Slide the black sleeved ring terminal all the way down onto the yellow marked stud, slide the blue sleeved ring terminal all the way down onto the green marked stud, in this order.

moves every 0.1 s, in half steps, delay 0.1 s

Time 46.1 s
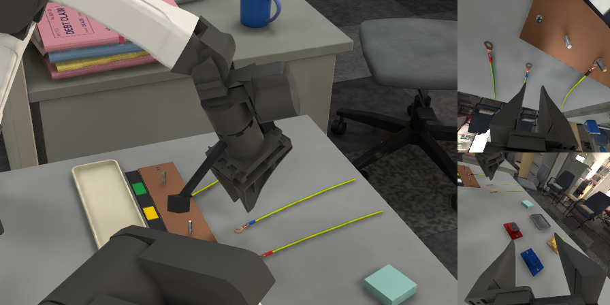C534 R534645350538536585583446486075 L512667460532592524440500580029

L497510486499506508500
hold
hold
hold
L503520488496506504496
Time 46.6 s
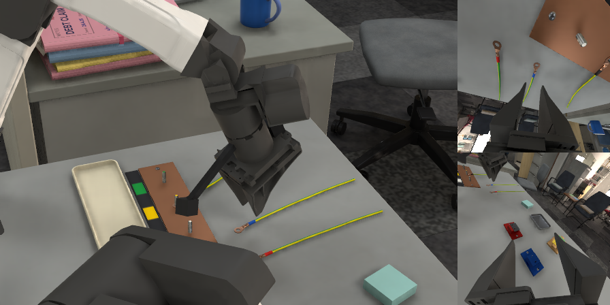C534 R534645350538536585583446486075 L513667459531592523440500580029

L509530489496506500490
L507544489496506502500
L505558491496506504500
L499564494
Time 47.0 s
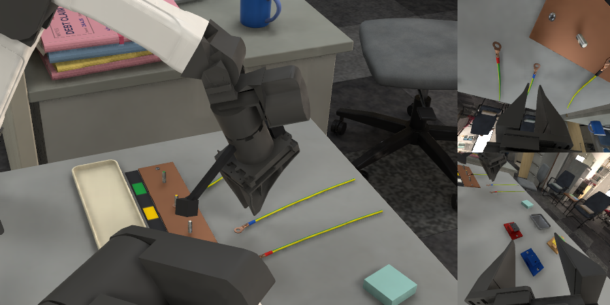C534 R534645350538536585583446486075 L513668459532592523441501581019

L493566495
L493556495499504506500
L497544494498504504497
L499536494498504504497
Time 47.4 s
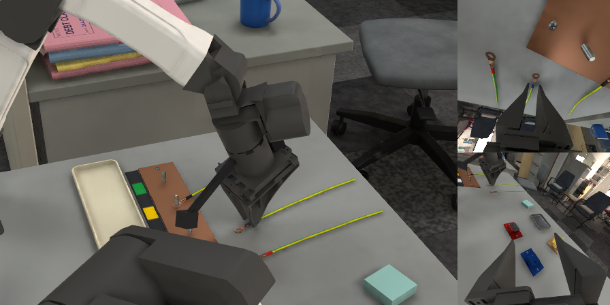C534 R534645350538536585583446486075 L513673459530593523441499581018

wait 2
L496512498498502502500
L500490500500500500500
L510474501501496490500
L522466500502494484500
L522476500
L518490500505494485500
L514506501503496490500
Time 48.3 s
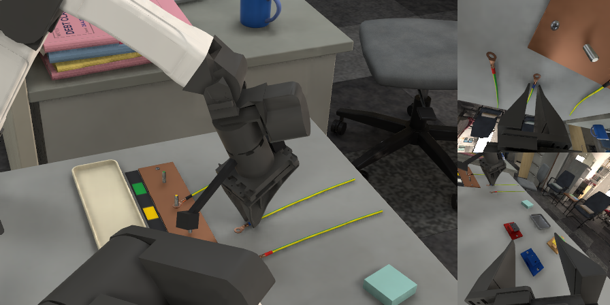C534 R534645350538536585583446486075 L513673459531592523441500580015

L506518501503496494500
L502520500504498498500
L500520500
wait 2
L500520500502498498485
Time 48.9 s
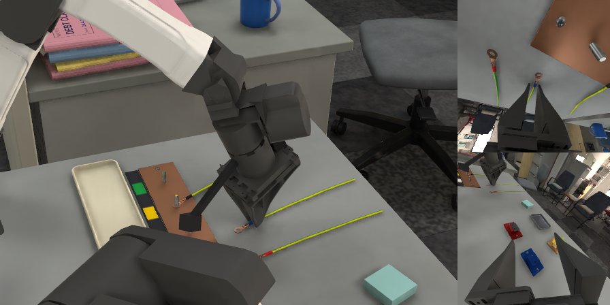C534 R534645350538536585583446486075 L514673459533591524440500580016

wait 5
L498488498
L498460500500500496500
L494440503500506496500
L491426507498514498500
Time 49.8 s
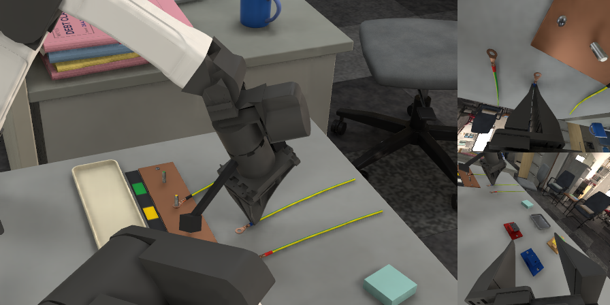C534 R534645350538536585583446486075 L514673459533591524440500580003

L486418516497522494500
L484422524497532490500
L474434541497538486500
L456454559499544488500
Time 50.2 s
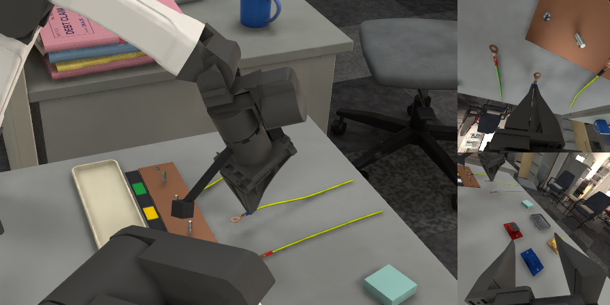C534 R534645350538536585583446486075 L513665461536591521447502585003

L441476568499548490500
L435486571499552490500
L434486567499552488500
L434486565501552488500
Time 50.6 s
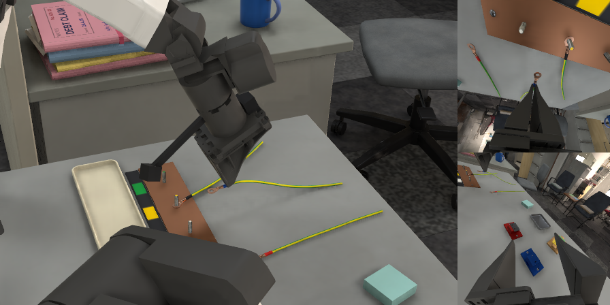C534 R534645350538536585583446486075 L503663471539591516459501591003

L440486562501548486500
L448488558501540486500
L461494548
L471500535
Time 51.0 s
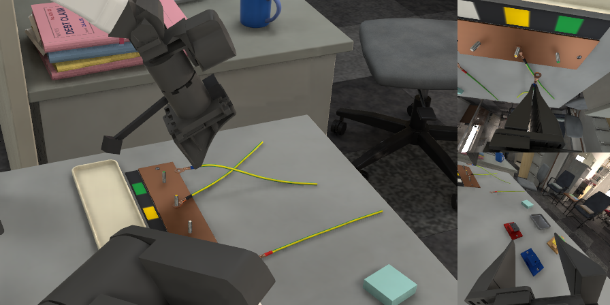C534 R534645350538536585583446486075 L491663481542590509476502597003

L486502520499514492500
L495502509
L502500504499506492500
L504498504499504492500
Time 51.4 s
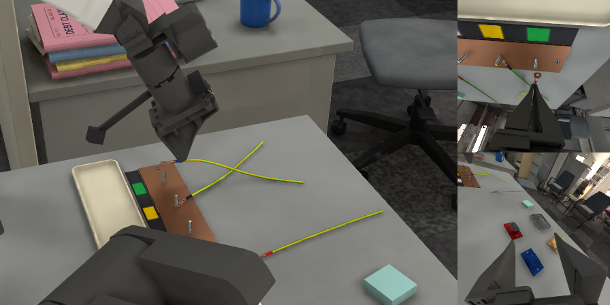C534 R534645350538536585583446486075 L486664486543590506482502598003

L502498504500500496500
L502496504500498498500
L502496502
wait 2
L519490492491498489500
L532486483486498483500
L525488487489498487500
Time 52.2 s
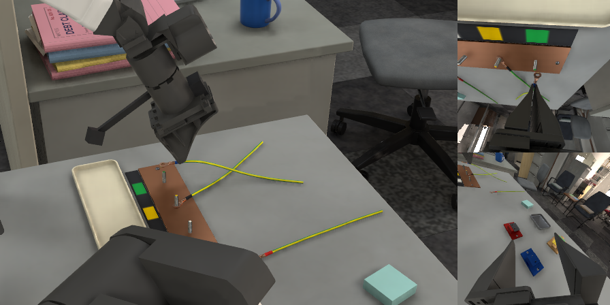C534 R534645350538536585583446486075 L486665486543590506483502598003

L512494497497498494500
L504496504
L502496504502500498500
hold
L502496504
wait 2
L492500503502504504500
L484502504503508506500
L492500503502506504500
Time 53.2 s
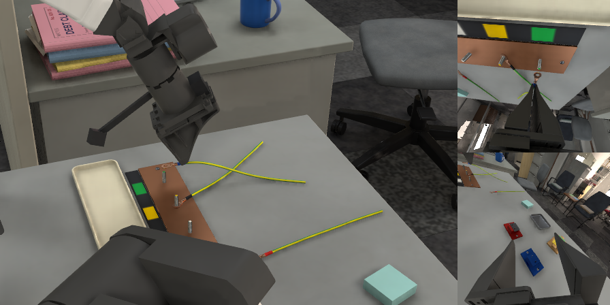C534 R534645350538536585583446486075 L487665485544590504483505598003

L500496502502502500500
L502496502500498498500
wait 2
L498510502498498504500
L496524500499498508500
L492532501497498512500
L492538501497498514500
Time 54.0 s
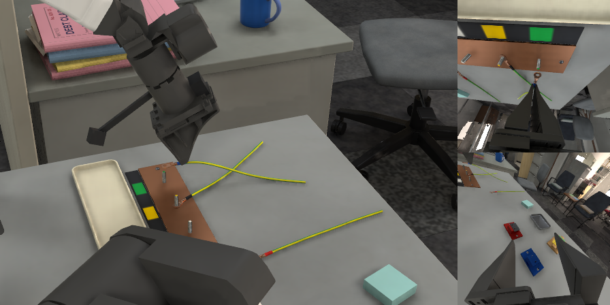C534 R534645350538536585583446486075 L487665485544590503484504599003

L492534501
L494526501499498508500
hold
L494516501499498506500
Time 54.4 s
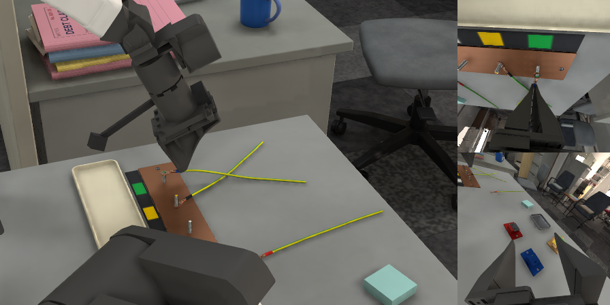C534 R534645350538536585583446486075 L486669485540592503484504599003

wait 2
L505506506504498498500
L513498509507498489500
L517498508508498483500
L519498508510496479500
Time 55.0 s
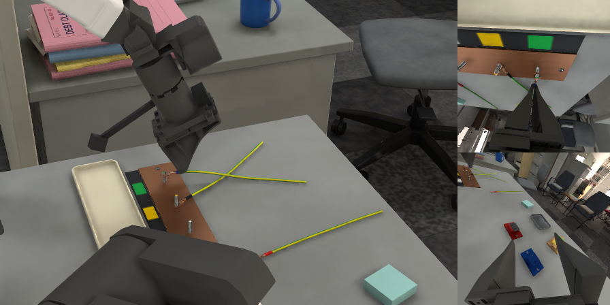C534 R534645350538536585583446486075 L486669484540592503484504599003

L517500506512496477500
L515498507512496477500
L511500505
L509500505
